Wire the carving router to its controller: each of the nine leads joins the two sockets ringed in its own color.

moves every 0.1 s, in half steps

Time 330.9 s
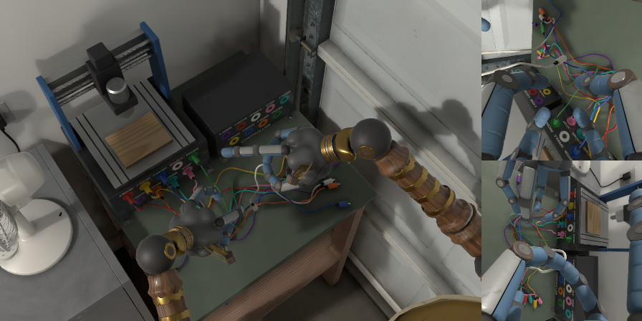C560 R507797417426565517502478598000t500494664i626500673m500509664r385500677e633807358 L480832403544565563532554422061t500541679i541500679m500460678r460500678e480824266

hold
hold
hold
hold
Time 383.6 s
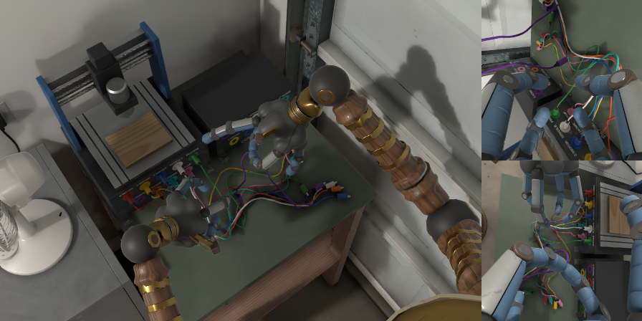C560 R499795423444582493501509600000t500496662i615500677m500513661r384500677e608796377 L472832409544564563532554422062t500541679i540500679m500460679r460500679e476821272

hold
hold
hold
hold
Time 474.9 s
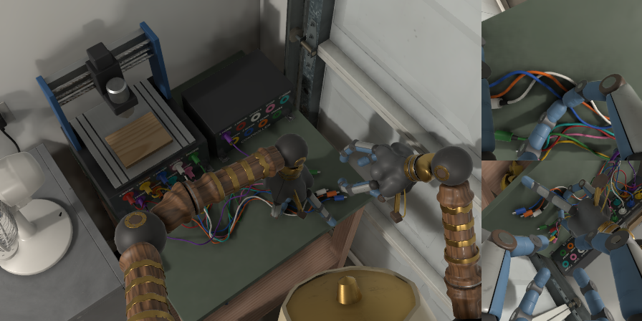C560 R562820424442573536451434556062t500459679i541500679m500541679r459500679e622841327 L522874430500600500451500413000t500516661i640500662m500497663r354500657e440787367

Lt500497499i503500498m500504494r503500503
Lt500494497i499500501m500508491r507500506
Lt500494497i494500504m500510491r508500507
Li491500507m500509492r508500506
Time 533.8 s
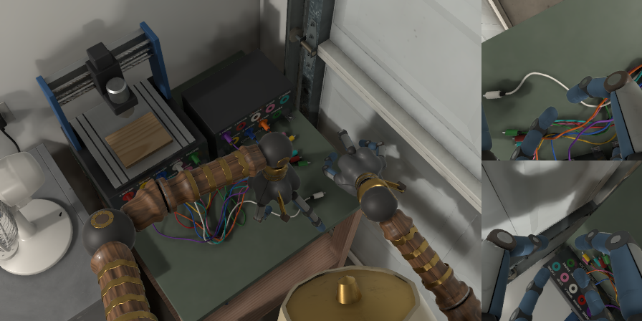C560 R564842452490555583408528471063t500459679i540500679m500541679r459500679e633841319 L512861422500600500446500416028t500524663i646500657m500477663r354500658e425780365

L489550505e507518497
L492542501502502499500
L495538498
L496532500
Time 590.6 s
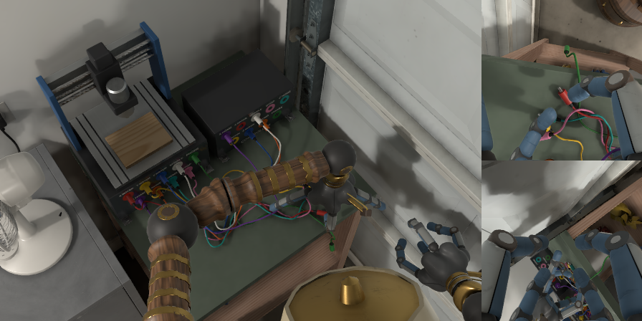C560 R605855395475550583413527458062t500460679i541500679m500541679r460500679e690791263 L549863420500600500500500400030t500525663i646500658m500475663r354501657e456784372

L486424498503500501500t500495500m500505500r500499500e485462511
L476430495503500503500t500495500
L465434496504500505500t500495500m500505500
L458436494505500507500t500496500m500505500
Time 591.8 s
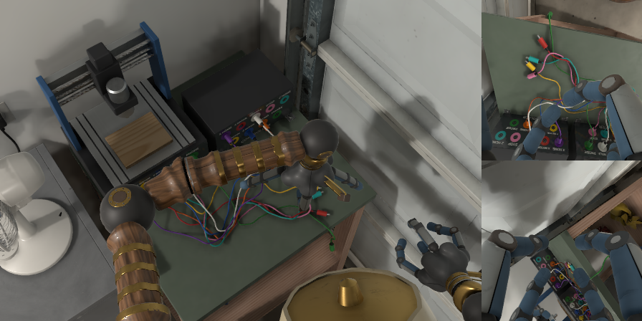C560 R605854395475550583413527458062t500460679i541500679m500541679r460500679e691791264 L529829418492599512500512401013t500517662i645500658m500484662r360500663e437766373

L499498498r495500496
Lr495500496
R492492501501502502500e500500515 L495502498497504499500
R470476522501514508500e498514555 L483518501495522498500
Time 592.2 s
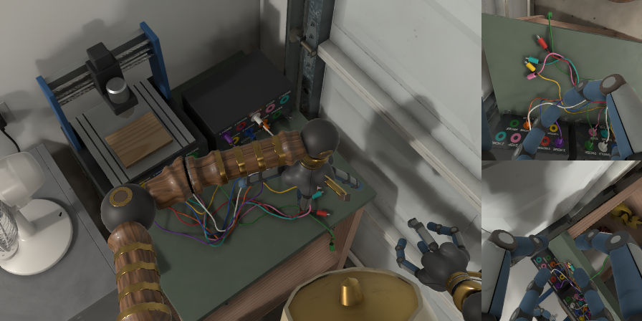C560 R604854396476549583413526459062t500460679i541500679m500541679r460500679e691791264 L529829418492599511499511401014t500517662i645500658m500483662r355500659e437766373

R448458545499526513500e493528604 L471536504491538495500
R435448555498532516500e483538630 L465546505489542494500
R435446555501534517500e463560619 L469548503489538494500
R508498499500502500500 L507490497503492501500
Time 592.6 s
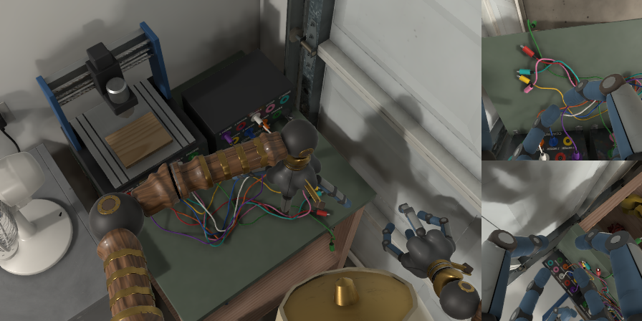C560 R597848402483549586407520470062t500459679i541500679m500541679r460500679e690794278 L522838419498600504470504405014t500517662i645500658m500483662r354500658e431770370

R504496500
hold
hold
hold
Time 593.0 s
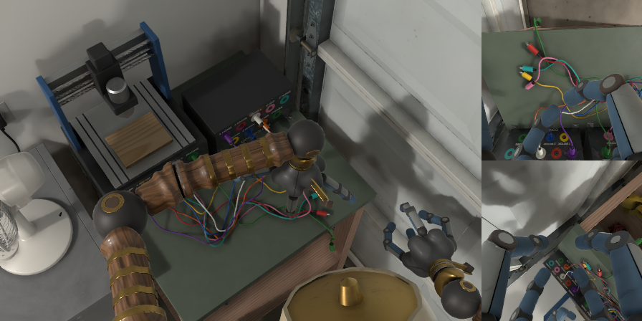C560 R598848403483549586407520470062t500459679i541500679m500541679r460500679e690794278 L525835419496600507480506402014t500517662i645500658m500483662r354500658e433769371

hold
Re489522485
Re479540468
Re475546463
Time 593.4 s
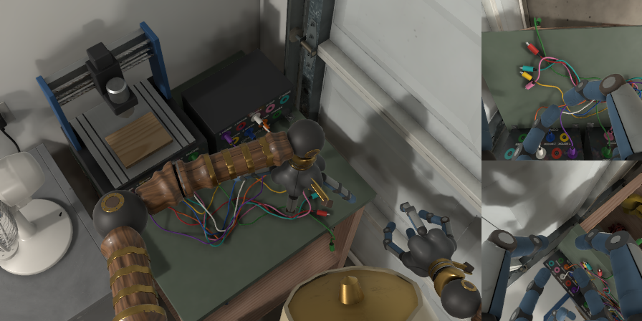C560 R598848403483549586407520470062t500459679i541500679m500541679r460500679e687799274 L525835419496600507480506402014t500517662i645500658m500483662r354500658e433769371

R498498496e473546464
Re469546465
Re476534476
hold
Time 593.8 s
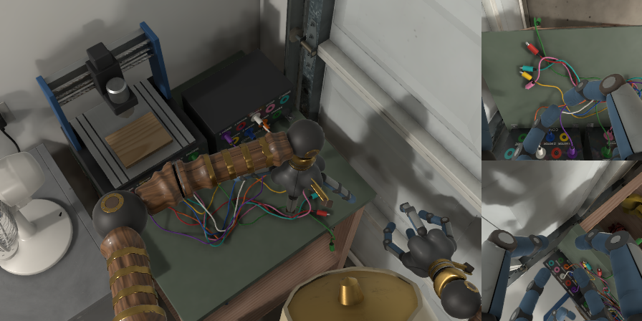C560 R598848403483549586407520470062t500459679i541500679m500541679r460500679e682808267 L525834419496600507480507402014t500517662i645500658m500483662r354500658e433768371

hold
R474484529490514507500 L487516501495518498500
R451472557480530513500 L476534504491532495500
R440472562477532512500 L475546507491528495500
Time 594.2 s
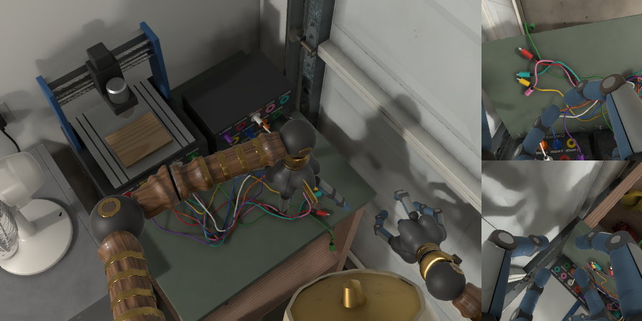C560 R592845411491556582402511482062t500459679i541500679m500541679r460500679e677815279 L522840420499600503466503406014t500517662i645500658m500483662r354500658e430771369

R445474555479530512500 L482546504495520498500e498520495
R456474548481526511500 L488542499497516499500e498514496
R461476541484524509500e409558597 L492540497497510499500
R462478538486524508500e405552588 L492542497497506499500
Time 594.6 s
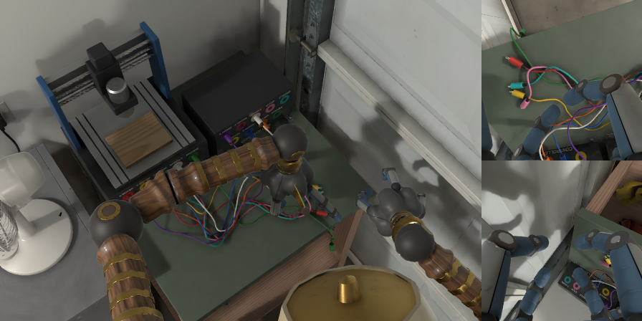C560 R583841421501567574400502499062t500459679i541500679m500541679r460500679e660828304 L520850420500600500456500410014t500517662i645500658m500483662r354500658e429775368

R462482538486522508500e418530591 L495538498499504498500
R461482541486522508500e439500599 L496520500
R463482540486522508500e462470608 L497506499
R464480538486520508500e480448609
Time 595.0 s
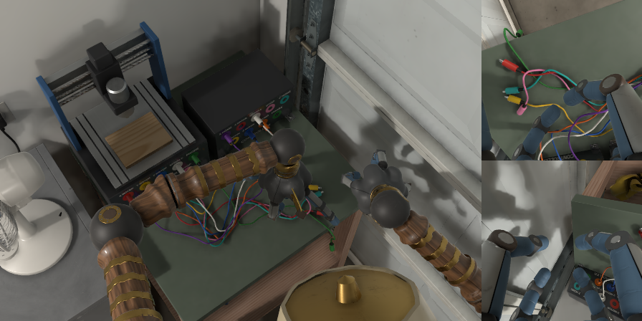C560 R576838430507576565401496516062t500459679i541500679m500541679r460500679e647829325 L519854421500600500455500411014t500517662i645500658m500483662r354500658e429777367

R476484526492514506500e489460575
hold
hold
R498496496
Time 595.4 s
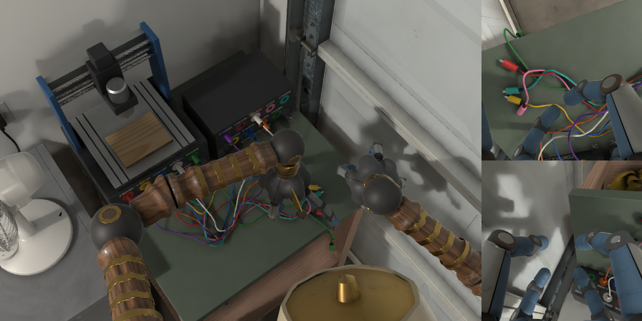C560 R574836432509577563402494521062t500459679i541500679m500541679r460500679e646824334 L519854420500600500455500411014t500517662i645500658m500483662r354500658e429777367

hold
hold
hold
hold
L501498497
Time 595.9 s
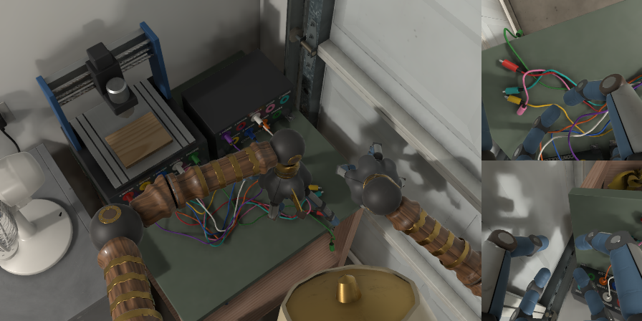C560 R574836433509577563402494520062t500459679i541500679m500541679r460500679e646824334 L519854420500600500455500411014t500517662i645500658m500483662r354500658e429777367

hold
hold
L497500499
L497510499
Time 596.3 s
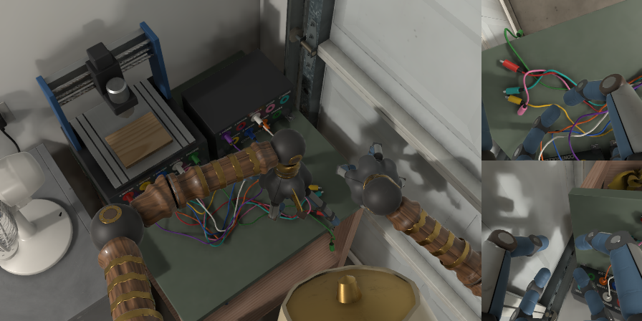C560 R574836432509577563402494520062t500459679i541500679m500541679r460500679e646824334 L520854421500600500455500411014t500517662i645500658m500483662r354500658e430777367

L500532500
L503552501500498500500
L503558501
L501554502500498500500e516524497
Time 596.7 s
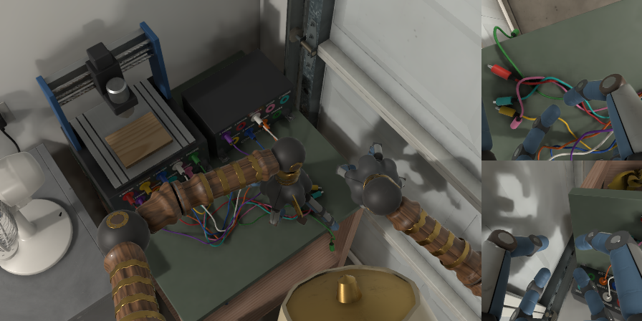C560 R574836433509577563402494520062t500459679i541500679m500541679r460500679e646824334 L520866421500600499456499410014t500517662i645500658m500483662r354500658e432783366

L501546502e514518498
L499538498503498501500e512518497
L501528497e507516495
L498516496t500505500m500495500e505510498
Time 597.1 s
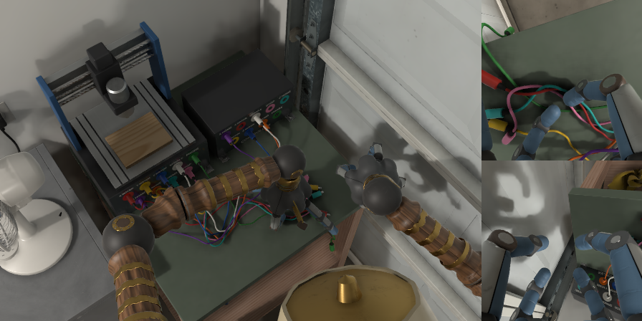C560 R574836432509577563402494520062t500459679i541500679m500541679r460500679e646824334 L521873421500600500457500410014t500517661i645500658m500483662r354500658e434786365

L498508495t500512501m500489500
L495508493t500513502
L494502492t500512502m500491502
L495502489t500509504m500492503
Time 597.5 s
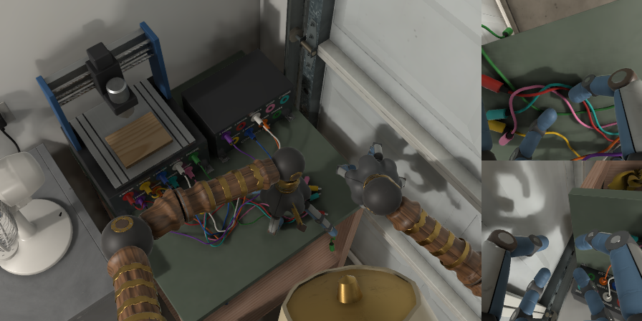C560 R574836433509577563402494520062t500459679i541500679m500541679r460500679e646824334 L520874421500600500457500410033t500528660i645500658m500475661r354500658e433787365

L494502487m500493503
L495502489t500505504m500494503
L497502493t500504504m500496503
L498498495
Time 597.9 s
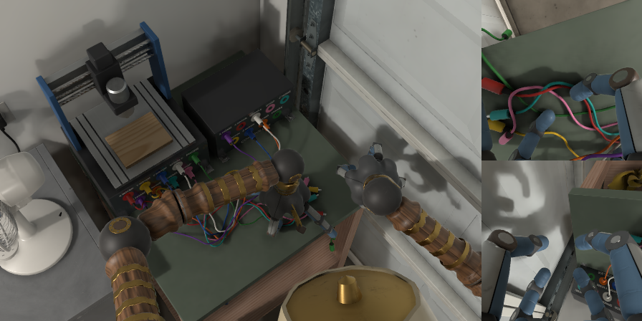C560 R574836432509577563402494520062t500459679i541500679m500541679r460500679e646824334 L520873419500600500457500410039t500530662i645500658m500471662r354500658e432787364

L498490495t500503504
L497486497t500498502m500503501
L497488499t500490499m500510499
L500492500t500491498m500507498
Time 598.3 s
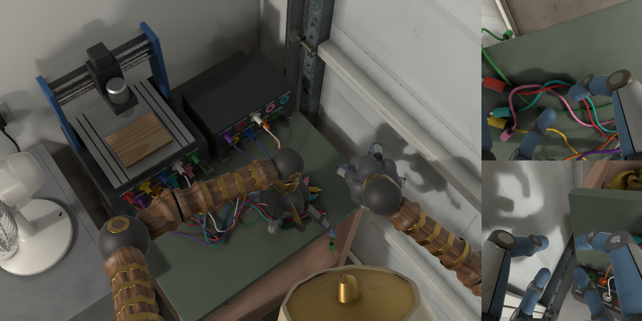C560 R574836432509577563402494520062t500459679i541500679m500541679r460500679e646824334 L520871419500600500457500410029t500525664i645500658m500476664r354500658e431786365

L501496502t500496497i499500501m500506496r502500502
L502498504t500497500i501500500m500504500r500500499
L501500502t500496500m500504501
L500504500m500503501r499500499
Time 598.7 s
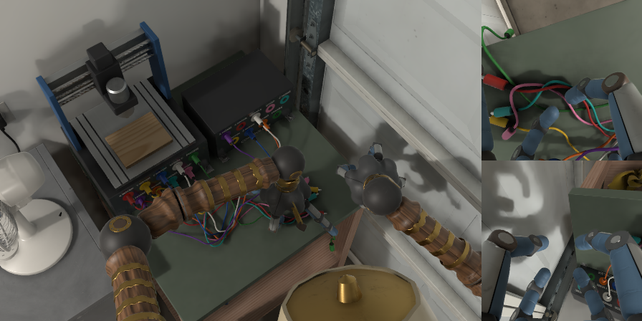C560 R574836433509577563402494520062t500459679i541500679m500541679r460500679e646824334 L520871420500600500457500410019t500520663i646500658m500480663r358500661e432786365

L500514500t500499499m500502499r497500497
L499518498t500496498i498500502m500506496r499500499
Lt500500501i501500499m501500500r497500497
Lt500498499i500499500m500503498r497500498
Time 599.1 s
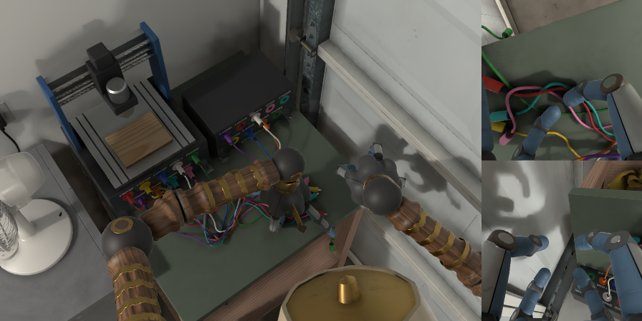C560 R574836432509577563402494520062t500459679i541500679m500541679r460500679e646824334 L520874420500600500457500410014t500517661i645500659m500483661r358500661e433788365

Lt500501502i502500498m500499502r495500496
Lt500497502m500503502
hold
Lt500501501m500504501
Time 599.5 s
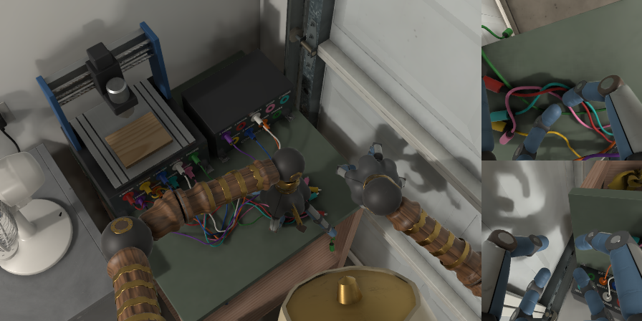C560 R574836432509577563402494520062t500459679i541500679m500541679r460500679e646824334 L520874420500600500457500410010t500515663i644500659m500485663r355500659e433788365

Li502500498m500505500
Lm500505500
Lm500506500
Lm500505500
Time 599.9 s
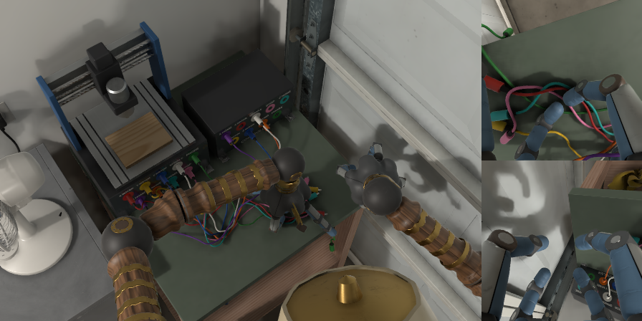C560 R574836432509577563402494520062t500459679i541500679m500541679r460500679e646824334 L520874421500600500457500410006t500517662i643500660m500491663r355500659e433788365

Lm500506501
Lm500506501
Lt500500501m500502499
Lt500497499i501500499m500504496r500499500
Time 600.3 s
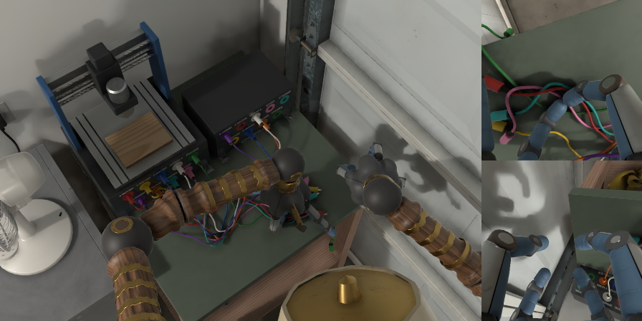C560 R574836432509577563402494520062t500459679i541500679m500541679r460500679e646824334 L520874420500600500457500410000t500516662i643500660m500497663r355500659e433788365

Lt500494497i497500502m500507493r504500503
Lt500493495i493500505m500510491r508500507
Lt500494496i492500506m500509492r509500507
Li495500503r508500506
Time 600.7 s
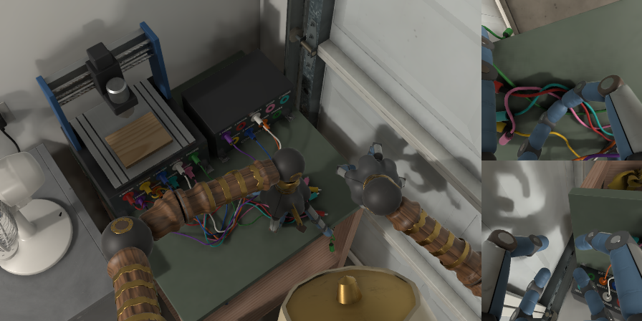C560 R574836432509577563402494520062t500459679i541500679m500541679r460500679e646824334 L520874420499600500457500410000t500514661i631500669m500497661r362500665e433788365

L499502498i498500501r508500506
L499498498499500498500r508500506
L497480497e495488504
L494458496i501499500e489478505
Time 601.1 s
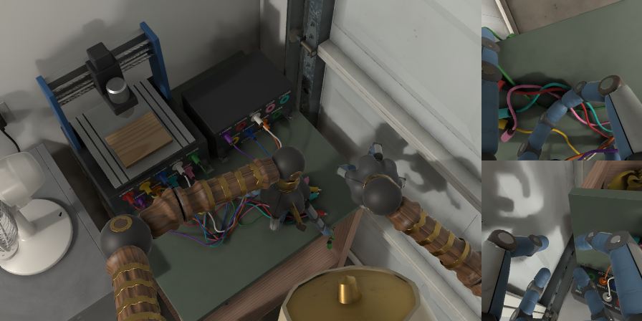C560 R574836433509577563402494520062t500459679i541500679m500541679r460500679e646824334 L520871420500600500457500410000t500514661i626500673m500497661r368500669e433786365

L491436495502498495500t500494496e478476501
L486424493503496492500t500496498i503500498m500506496r502500501e465476496
R498498496 L475418487505492487500t500498499m500504497e444482483
L464416483509490481500t500497498i499500501m500506496e421492465
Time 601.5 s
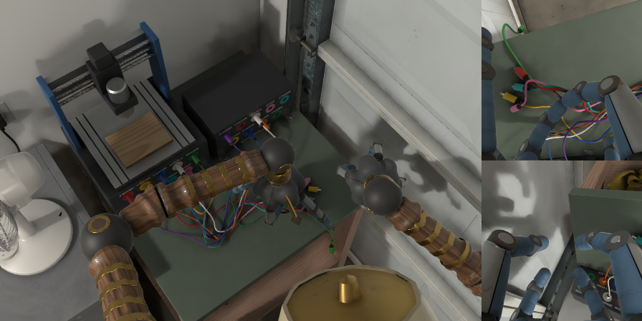C560 R574836433509577563402494520062t500459679i541500679m500541679r460500679e646824334 L516854419507600504461507408000t500514662i629500671m500497662r372500671e424781363

L456420480514486472500t500495497m500507495r503500502e403506444
L453428477515484469500t500495496i500500499m500509493r504500502e401520430
L456436480515484469500t500494496m500510493e416526428
L465446485513486475500t500493495m500510492
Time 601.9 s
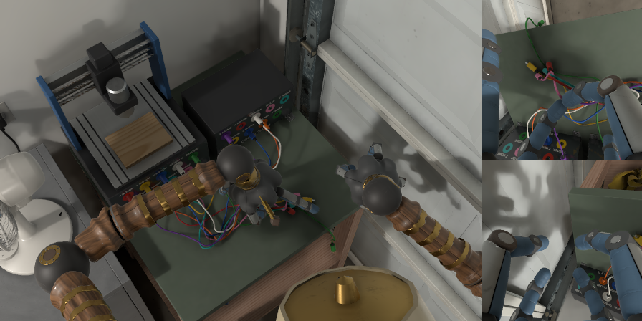C560 R574836432509577563402494520062t500459679i541500679m500541679r460500679e646824334 L507839415528594518475525406000t500514662i624500674m500498662r376500673e402784349

L477460488509490481500i504500497m500510492r504500502
L488468492507492486500r504500502
L496474495504494489500r504500502
R497498497496500502500 L498476496503496492500r503500501
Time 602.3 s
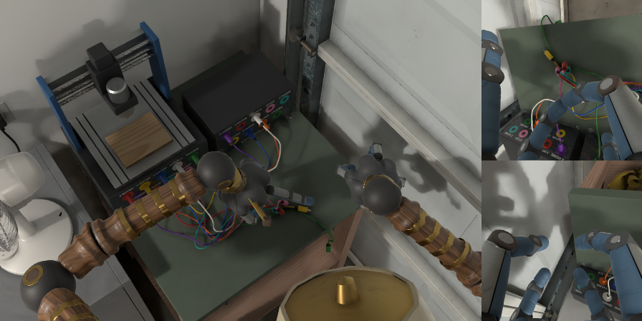C560 R574836432509577563402494520062t500459679i541500679m500541679r460500679e646824334 L505832414536590524484531406000t500514662i623500675m500498662r380500675e395788341

R481494491485502515500 L499476498503496492500r503500501
R463492486474506531500 L499476498503496492500r503500501
R456492484469508538500 L499478498504496494500r503500501
R456490484469508538500 L499476498504498494500e492498492
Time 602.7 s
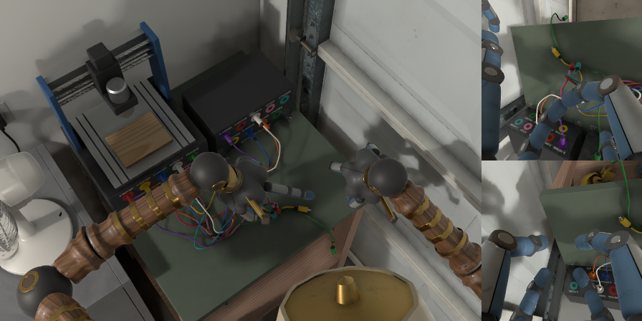C560 R565835429492588546407477527062t500459679i541500679m500541679r460500679e640826337 L505827414539588527488534407000t500514662i623500675m500498662r384500677e394789338

R458492484467508539500 L501470497504498494500e491494495
R458492484468508541500 L500462496502498495500
R458492484469508540500 L500452496503498497500
R456492484469506538500 L501444497
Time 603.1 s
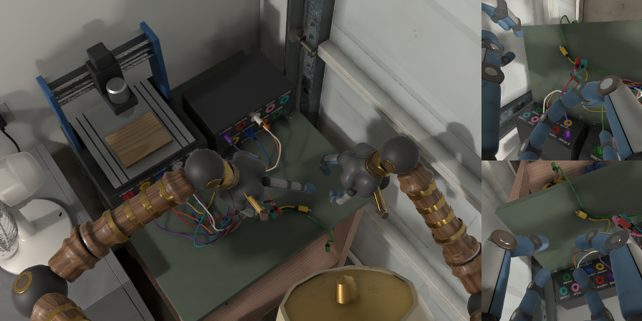C560 R555834425467591525418459541062t500459679i541500679m500541679r460500679e632828340 L505818414542586530491537407000t500514662i623500675m500498662r384500677e392787338

R456494484467506539500 L501440497
R458496484468508541500e478512499 L502442499499500498500e499464518
R458496484469508540500 L502462499
R458494484469506540500
